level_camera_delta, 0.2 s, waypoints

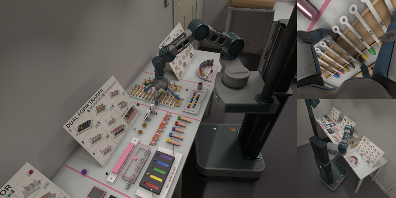R -4 919 1014, 0 100 0, 44 0 90, 132, tips 0 -75 157, 123 0 139, 0 76 157, -123 0 139. Base. Camera 1721, -7 68 73, 99 10 0

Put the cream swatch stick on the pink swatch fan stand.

R504470500500494501496t500501500i498500501m500499500r503500502 B500500500
